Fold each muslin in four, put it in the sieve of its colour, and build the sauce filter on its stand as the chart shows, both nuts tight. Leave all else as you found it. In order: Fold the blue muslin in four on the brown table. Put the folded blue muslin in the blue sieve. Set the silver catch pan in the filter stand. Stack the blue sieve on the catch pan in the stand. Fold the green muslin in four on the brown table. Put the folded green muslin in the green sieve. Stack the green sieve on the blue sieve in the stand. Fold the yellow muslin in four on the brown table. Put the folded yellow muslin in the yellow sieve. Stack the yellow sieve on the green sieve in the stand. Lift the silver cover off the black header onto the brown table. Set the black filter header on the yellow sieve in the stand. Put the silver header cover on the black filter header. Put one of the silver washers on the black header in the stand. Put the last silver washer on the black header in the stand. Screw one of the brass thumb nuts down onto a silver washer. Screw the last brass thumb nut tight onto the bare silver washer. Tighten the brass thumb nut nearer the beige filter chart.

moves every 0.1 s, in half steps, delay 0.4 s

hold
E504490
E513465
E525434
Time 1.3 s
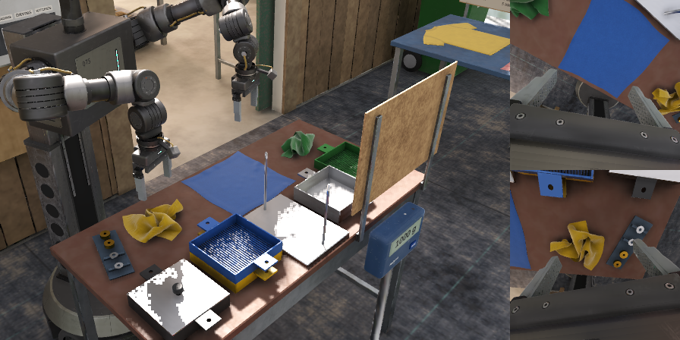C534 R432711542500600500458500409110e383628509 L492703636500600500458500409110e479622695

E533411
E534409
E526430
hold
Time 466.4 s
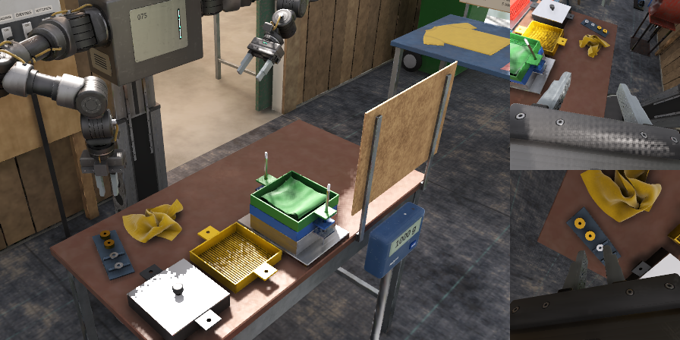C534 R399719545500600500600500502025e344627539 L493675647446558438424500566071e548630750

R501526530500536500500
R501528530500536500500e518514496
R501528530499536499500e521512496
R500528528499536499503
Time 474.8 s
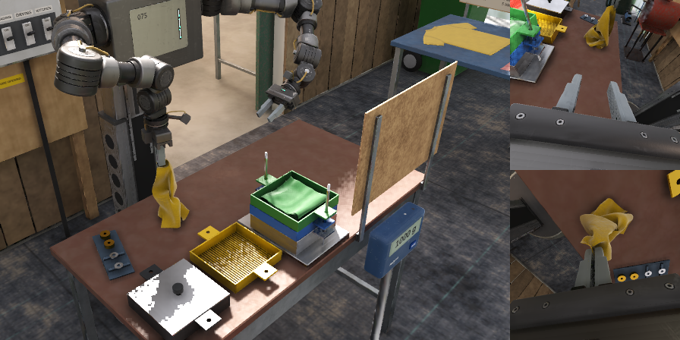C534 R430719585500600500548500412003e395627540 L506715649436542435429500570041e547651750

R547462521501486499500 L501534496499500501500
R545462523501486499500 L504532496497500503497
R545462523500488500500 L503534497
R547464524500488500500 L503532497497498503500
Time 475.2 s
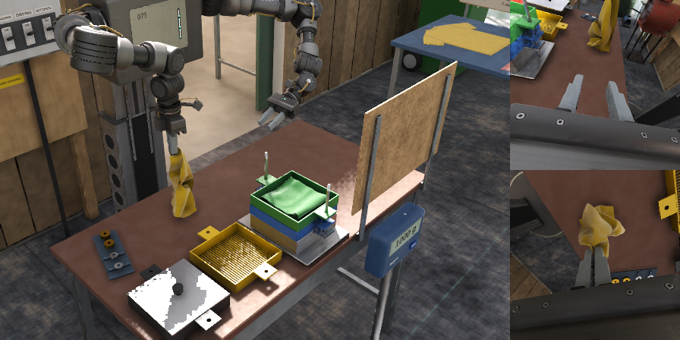C534 R439711589500600500555500417003e404616546 L507723649436539434429500570037e547655748

R548464523500488500500 L501530499
R548466523500488500500 L501530499499500501497
R547466524500488500500 L501528499499500501500
R547466524500488500500 L501528499499500501500
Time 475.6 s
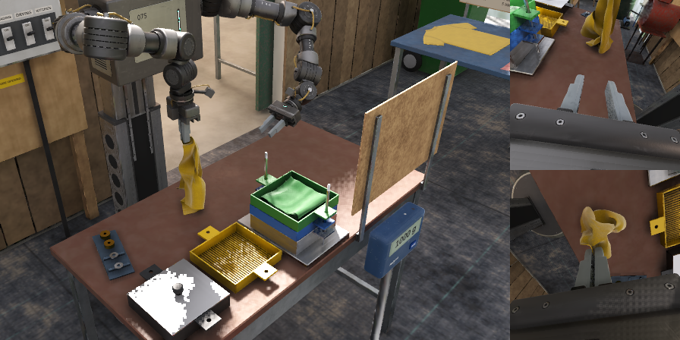C534 R448703593500600500562501422003e411610551 L508729648435537434429500570034e546660745

R540472520500490500500e527474530 L501522499499500501500
R530480516500494500500 L501514499
R517490509 L500508500499500501500
hold
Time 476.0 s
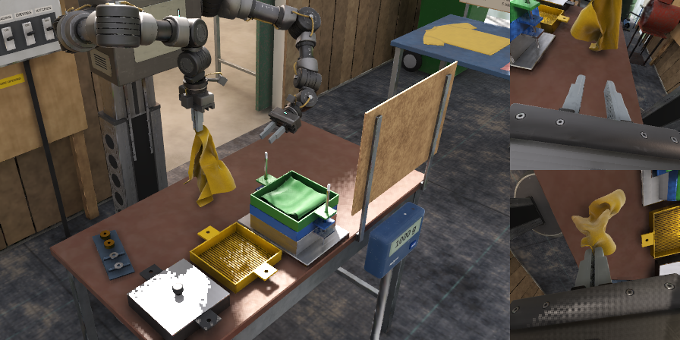C534 R458696598500600501568501427003e417605557 L508735647435535433428500570031e545664743

hold
hold
hold
R500498500 L500498500
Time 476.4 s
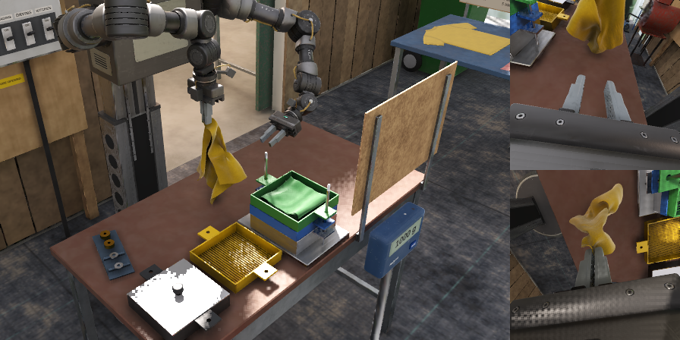C534 R463693601499600500571501430003e422601561 L509738647434534433428500570031e545666742

R500488500e499488499 L500488500e503486497
R500472500e499472499 L500474500e503470497
R497456500e497456500 L500456500e501456499
R497444500e497448500 L497444500e501450504
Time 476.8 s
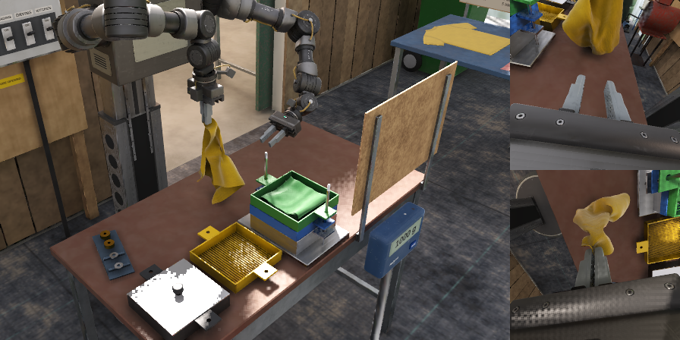C534 R463693601499600501571501430003e422601561 L508738647434534433428500570031e545667742

R499446501e497448500 L497444500e501450504
R501452501e500454500 L500452500e500454503
R500456500e500456500 L503456500e500456500
R501458499e500458500 L501458499e500456500
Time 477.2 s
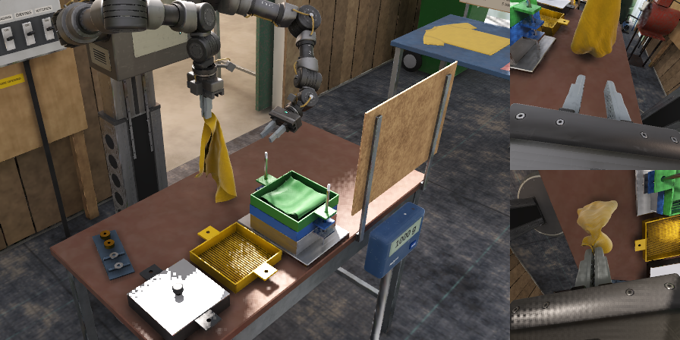C534 R463687601499600501571501430003e421597561 L509732647434534433429500570031e545662741

R500458500e500456500 L500458500e500456500
R499458501e500458500 L497460500e500458500
R499458501e500458500 L500460500e500460500
R500468500e503466497 L500470500e499466496
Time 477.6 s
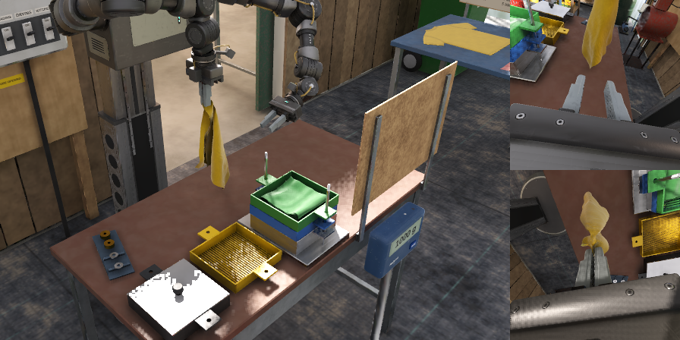C534 R463677601499600501571501430003e421587561 L509722647434534433428500570031e545652742

Re503482497 Le497480494
hold
hold
hold
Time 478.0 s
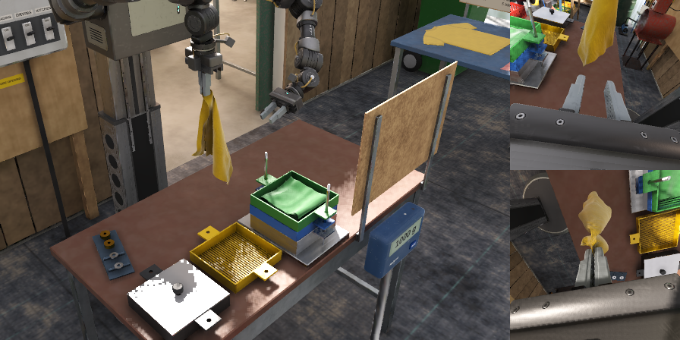C534 R463669601499600501571501430003e421579562 L508714647434534433428500570031e545644742

hold
hold
hold
hold
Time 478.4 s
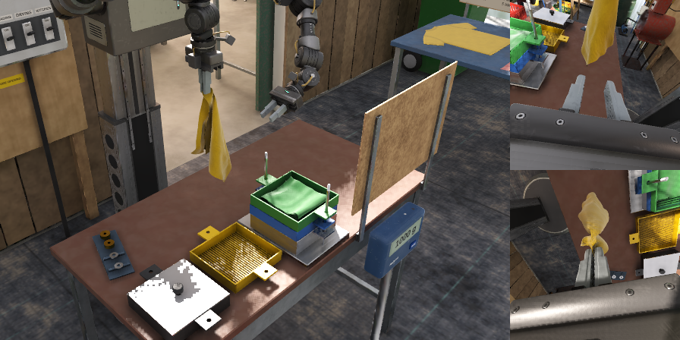C534 R463668601499600501571501430003e422577561 L509713647434534433428500570031e545641741

hold
hold
hold
hold
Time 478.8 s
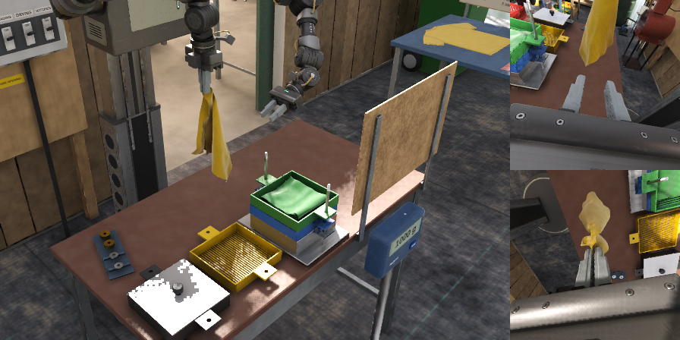C534 R463668601500600501571501430003e422576561 L508713647434534433428500570031e545641741

hold
hold
hold
hold
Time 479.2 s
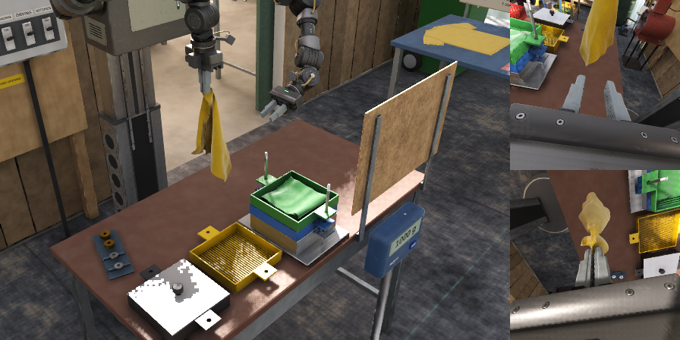C534 R463668601499600501571501430003e422576561 L508713647434534433428500570031e545641741

hold
hold
hold
hold
hold
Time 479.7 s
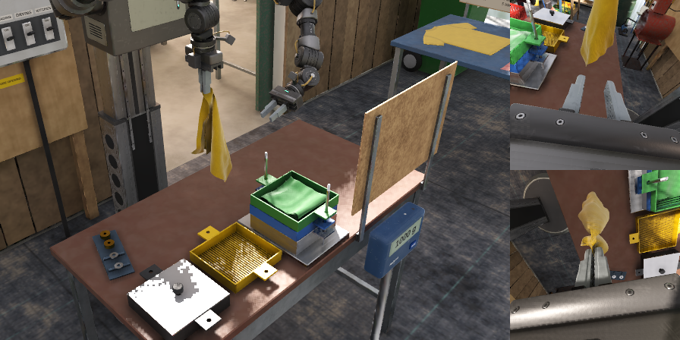C534 R463668601499600501571501430003e422576561 L508713647434534433428500570031e545641741

hold
hold
hold
hold
R500500500500490500500 L497500497
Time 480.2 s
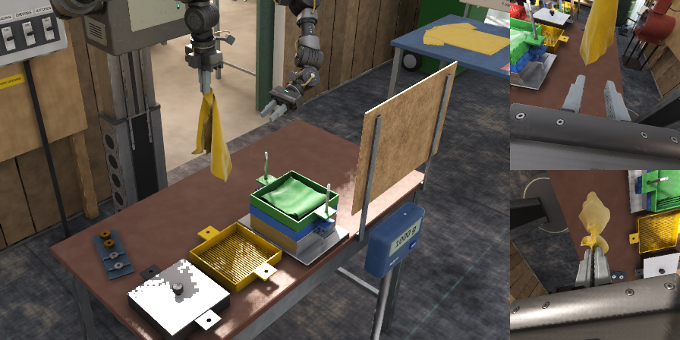C534 R463668601499600501571501430003e422576561 L508713647434534433428500570031e545641741

R500500500500482500500 L496500493499502501500
R500500500500470500500 L494500489499504501500
R499500499500464500500 L494500486497506503500
R499500499500458500500 L494500483497506503500
R499500499501458499500 L493502482497506503500
R500498500501458499500 L493500482499506501500
R499498501500458500500 L493502484499506501500
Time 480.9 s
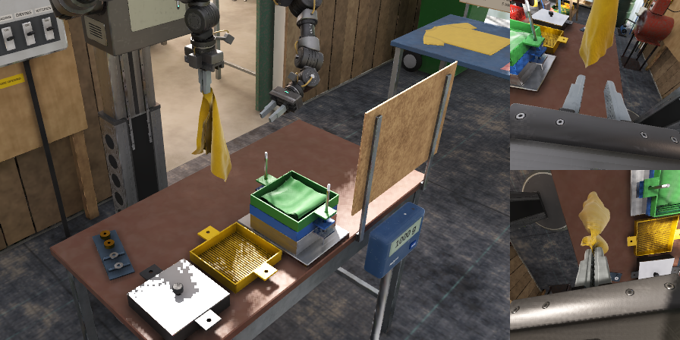C534 R463668601499600501578501438003e422576561 L508713646433533433429500571031e545642740

R499500501500458500500e501490507 L493500484497506503500
R500500500500458500500 L492502483497506503500
R500498500500458500500 L493502482497506503500
R500498500500460500500 L493500482497506503500
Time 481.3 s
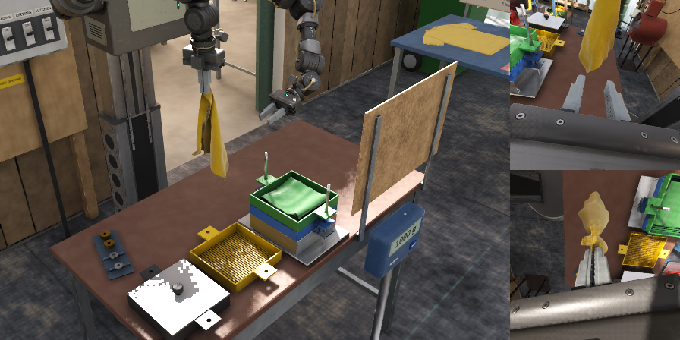C534 R463668601500600501593501462003e421576561 L507713643430531436432500574031e545644735

R500500500501458499500 L493502482497506503500
R500500500501458499500 L493502482497506503500
R499500499500458500500 L493502482497506503500
R500500500500458500500 L493500482497506503500
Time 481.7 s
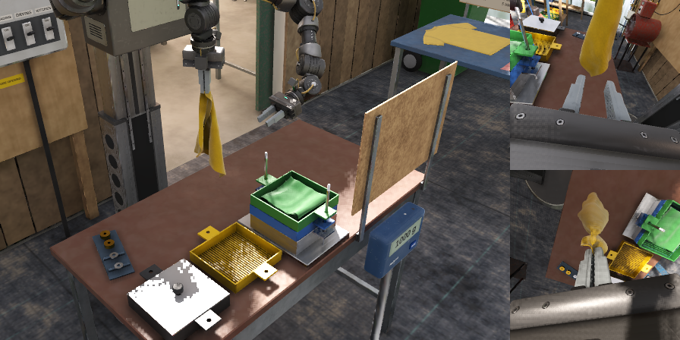C534 R463668601499600501600501490003e421574562 L505713639427528438436500577031e545645731

R500500500500458500500 L492500483497506503500
R499500501500458500500 L493502482499506501500
R499500501500458500500e501488507 L492502480499506501500
R500500500501458499500 L493502479497506503500
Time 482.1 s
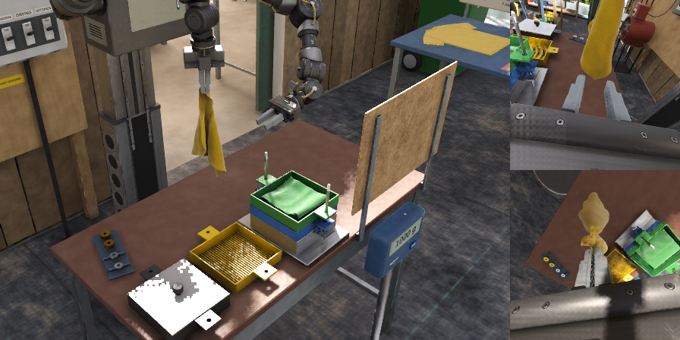C534 R463668601499600501598500519003e421574562 L504714636424526441439500579031e545647726

R500498500501458499500 L492502480499506504500
R500498500500460500500 L492502480499506504500
R499500499500460500500 L492500480499506504500
R500500500500458500500 L492502480497506503500
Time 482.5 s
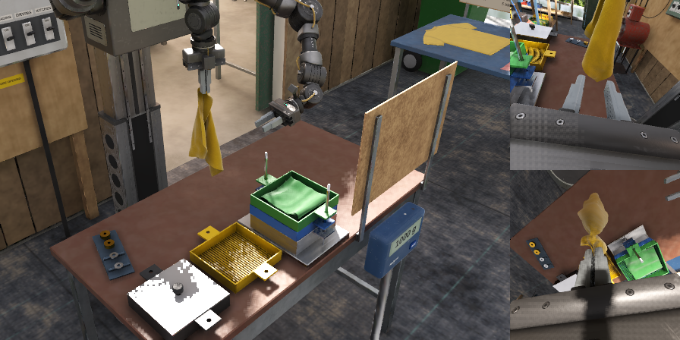C534 R463668601499600501589501546003e422573563 L503714632421524444442500582031e544649720

R499500501500458500500 L493502482499506501500
R499498501500458500500 L492502480499506501500
R500500500500458500500 L493502482497504503500
R500500500501458499500 L492502483499504504500
